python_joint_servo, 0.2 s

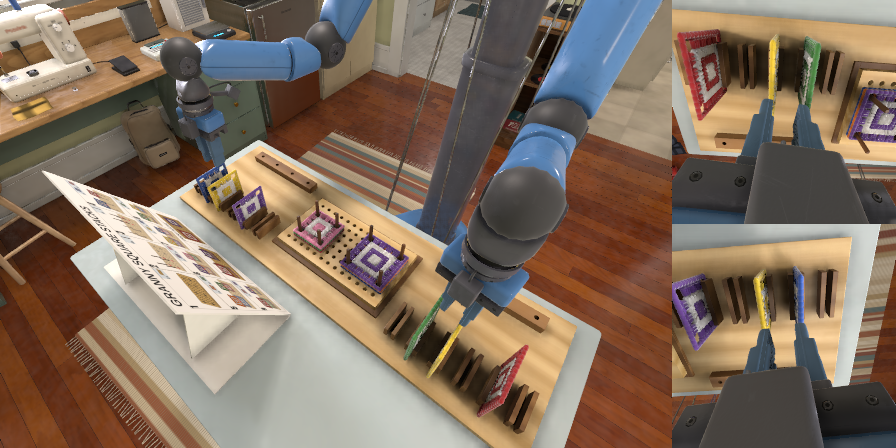R joints 16 31 75 1 -103 -23, 610 -353 145, 5 -1 -100, 12 -99 1, 24. L joints 5 28 84 -1 -109 -12, 608 272 166, 5 0 -100, -11 -99 -1, 24. Torso joints 804. Base. Camera 891 278 634, -48 -43 -77, -64 76 -2
right.servo_j([0.283, 0.536, 1.310, 0.020, -1.794, -0.394])
right.gripper.move(0.024)
left.servo_j([0.083, 0.493, 1.469, -0.011, -1.908, -0.202])
left.gripper.move(0.024)
torso.move(0.804)
base.move(0.000, 0.000, 0.000)

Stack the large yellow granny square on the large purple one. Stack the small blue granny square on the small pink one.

right.servo_j([0.305, 0.603, 1.170, 0.008, -1.761, -0.324])
left.servo_j([0.107, 0.539, 1.366, -0.010, -1.887, -0.128])
